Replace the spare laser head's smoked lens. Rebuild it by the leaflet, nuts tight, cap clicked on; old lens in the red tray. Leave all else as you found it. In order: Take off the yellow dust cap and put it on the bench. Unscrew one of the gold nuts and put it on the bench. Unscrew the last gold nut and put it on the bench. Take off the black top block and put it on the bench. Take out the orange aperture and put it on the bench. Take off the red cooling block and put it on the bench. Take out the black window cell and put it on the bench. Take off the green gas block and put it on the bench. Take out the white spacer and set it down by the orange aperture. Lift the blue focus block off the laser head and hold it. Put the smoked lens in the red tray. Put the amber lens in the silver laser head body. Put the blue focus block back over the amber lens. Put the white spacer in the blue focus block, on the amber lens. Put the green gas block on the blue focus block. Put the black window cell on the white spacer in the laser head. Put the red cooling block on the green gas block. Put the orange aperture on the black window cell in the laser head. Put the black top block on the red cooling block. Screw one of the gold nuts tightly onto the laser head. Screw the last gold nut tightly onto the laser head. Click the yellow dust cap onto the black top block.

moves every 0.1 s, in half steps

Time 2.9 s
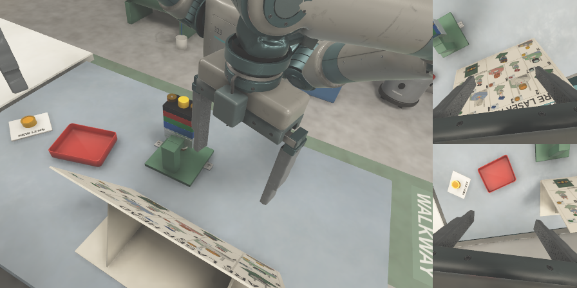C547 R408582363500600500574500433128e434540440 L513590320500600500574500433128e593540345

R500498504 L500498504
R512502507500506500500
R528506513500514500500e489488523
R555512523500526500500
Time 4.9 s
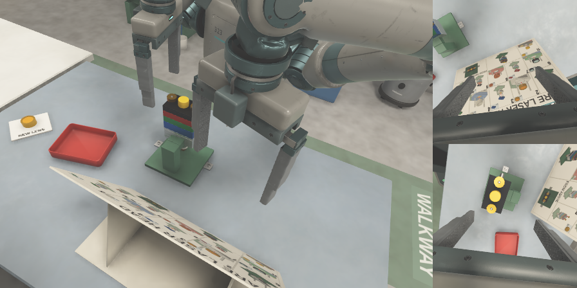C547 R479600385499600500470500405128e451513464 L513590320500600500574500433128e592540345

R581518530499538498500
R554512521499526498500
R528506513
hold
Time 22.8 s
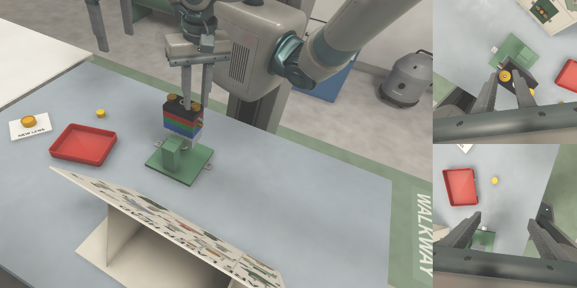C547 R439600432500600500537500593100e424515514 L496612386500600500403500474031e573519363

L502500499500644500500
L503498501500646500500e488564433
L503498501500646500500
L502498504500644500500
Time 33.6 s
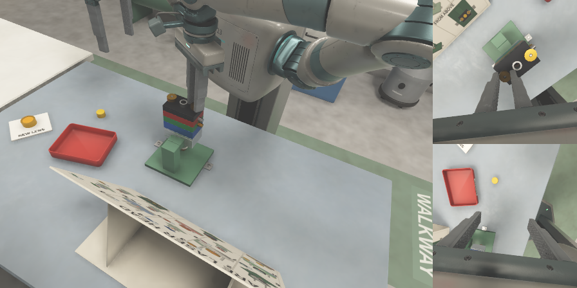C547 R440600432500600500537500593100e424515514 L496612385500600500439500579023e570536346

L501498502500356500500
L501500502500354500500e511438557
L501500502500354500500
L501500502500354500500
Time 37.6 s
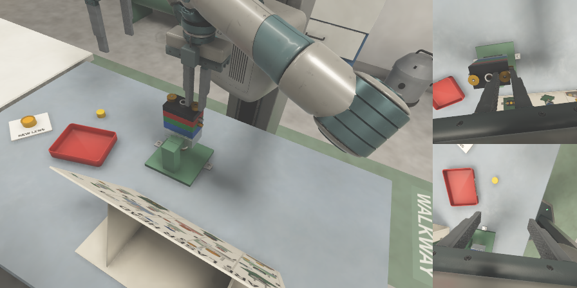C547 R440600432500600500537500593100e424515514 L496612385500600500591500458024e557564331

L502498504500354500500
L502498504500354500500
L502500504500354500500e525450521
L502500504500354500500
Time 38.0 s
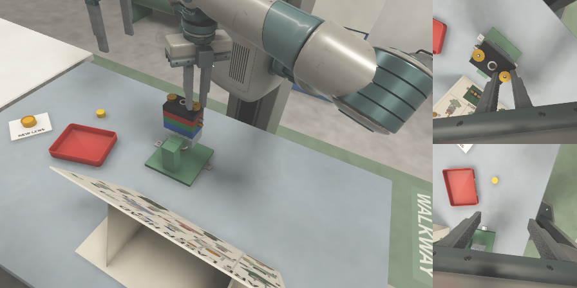C547 R440600432500600500537500593100e424515514 L496612385500600500588500548024e562556334

L502500504500354500500e526446527
L501500502500354500500
L501500502500354500500
L501500502500354500500e522448532
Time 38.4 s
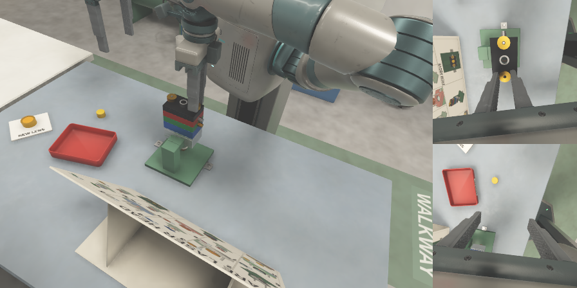C547 R440600432500600500537500593100e424515514 L496612385500600500522500597024e566547339

L501500502500354500500
L501500502500356500500
L501500502500356500500e517446541
L501500502500354500500
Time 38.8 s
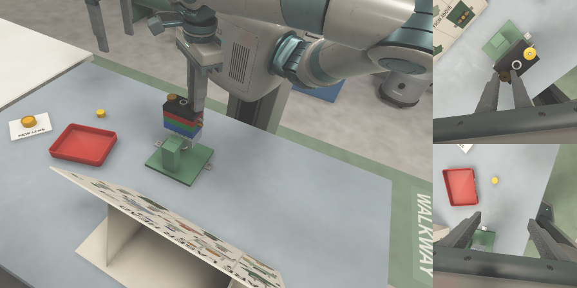C547 R440600432500600500537500593100e424515514 L496612385500600500443500582024e570538345

L501500502500354500500
L501500502498354501500e513442551
L501500502498354501500
L501500502498354501500e508436563
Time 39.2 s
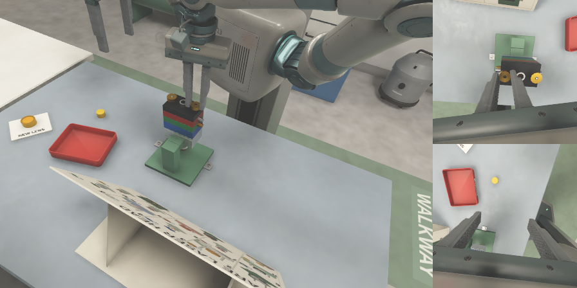C547 R440600432500600500537500593100e424515514 L496612385500600500401500512024e573528353

L501500502500354500500
L501500502500356500500
L501500502500358500500e499440578
L503496501499392498500
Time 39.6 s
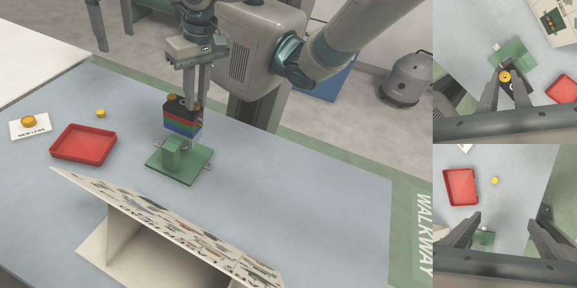C547 R439600432500600500537500593100e424515514 L496612385500600501424500435024e574518364

L503492501e498480529
L503492501500476500500e498500501
Le500506491
L503496501
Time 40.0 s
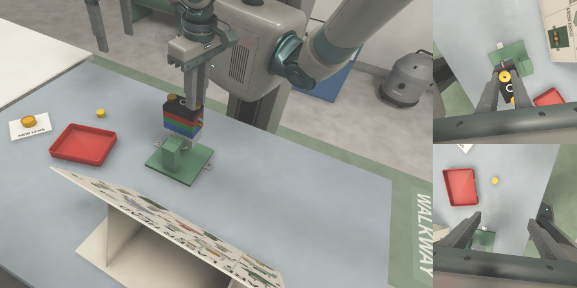C547 R439600432500600500537500593100e424515514 L496611385500600501437500423024e574516368

hold
hold
hold
R516500488500502500500e492506477 L501478502
R533502471500506500500e488508457 L501452502500502500500
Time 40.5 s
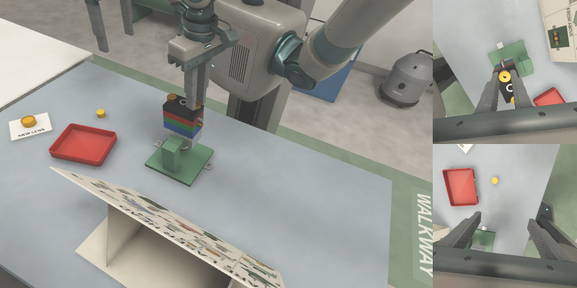C547 R440600432500600500538500593100e424515514 L496611385500600501436500423024e574516368

R560504445501512502500e485514421 L501414502500506500500e517508490
R581504424501516502500e490514394 L504394498500512500500e522510485
R597506410500520500500e513504379 L518410487500524500500e528520476
R603506405499520498500 L537448471500536500500e538530464
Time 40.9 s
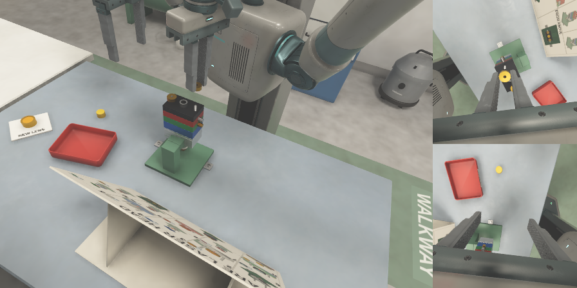C547 R449601423499600500544500590100e423517499 L496598385500600500433500426024e579516367

R605506404499522498500 L559498457499544498500e551562430
R605504404497520499500 L575532443499548498500e561582414
R605506404498520501500e593482392 L582554435500548500500
R600506406497520499500e594486400 L585562431500548500500
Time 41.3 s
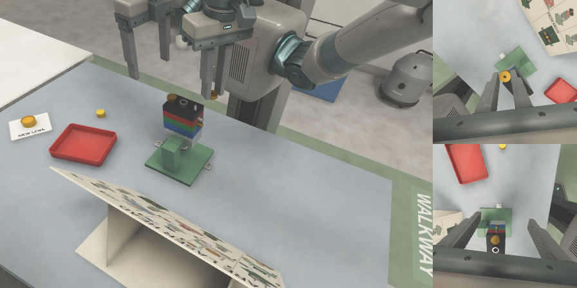C547 R468602404500600501555500583100e436513480 L507598376500600500415500447024e589528355

R583506423499518498500 L586564433500548500500
R564502443499514498500 L586562435497548499500
R536502470 L583562437497548499500
R516500488 L581562437497548499500
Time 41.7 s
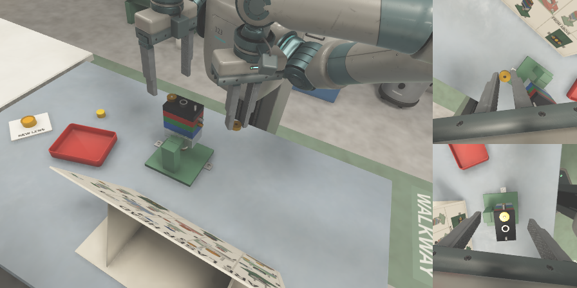C547 R480603393500600501563499578100e447512468 L521609365499600500404499473024e604543346

L583562437499548498500
L585562436499548498500e586600481
L586562435499548498500e586600490
L585562436499550498500e585600497
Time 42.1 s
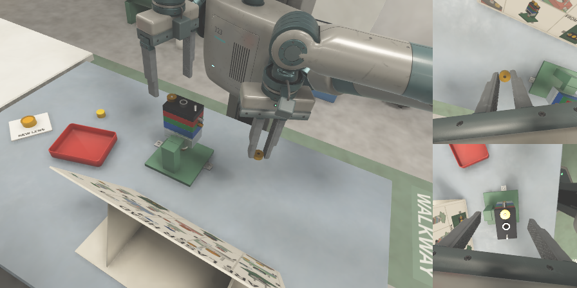C547 R481603392500600501563499578100e448512468 L535620353500600501400500500024e618561342

L585562436498550501500e582604505
L584562434497550499500
L584562434497548499500
L584560434497548499500
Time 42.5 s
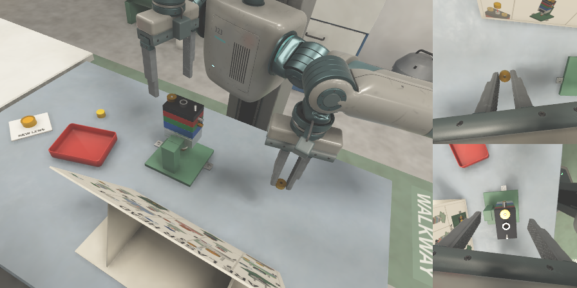C547 R481603392500600501563499578100e448512468 L549631342500600500404499529024e632578343

L584560434499548498500
L584564434499548498500
L579574438499546498500
L569586445497540499500
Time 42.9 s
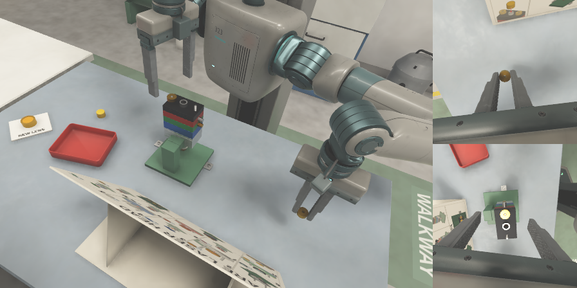C547 R481603392500600501563499578100e448512468 L563642331500600501416499554024e643594348

L546598463497528499500
L524600480
L508584494
L501558502
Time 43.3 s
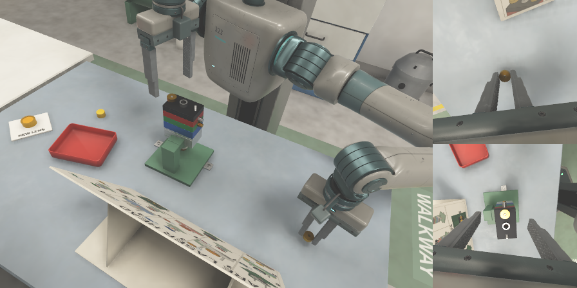C547 R481603392500600501563499578100e447512468 L569658326501600500423500564024e648603352

L499530503
L499512503
hold
hold
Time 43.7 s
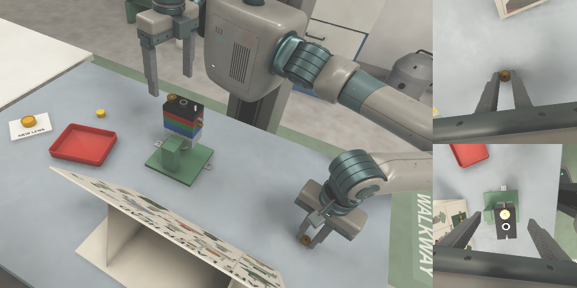C547 R481603393500600501563499578100e448512468 L569662326500600500423500564024e648604352

hold
hold
R499498503
R497498504
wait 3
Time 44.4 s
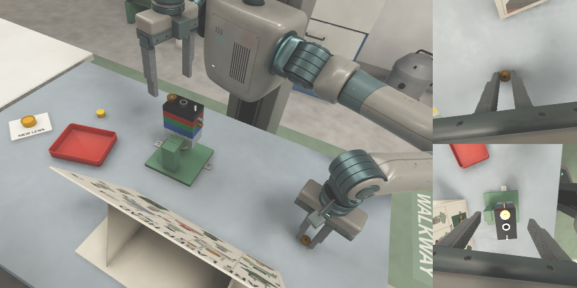C547 R480603393500600501563499578100e447512468 L569662326500600500423500564024e648604352

hold
L499502503501500502516
hold
hold
R500498504
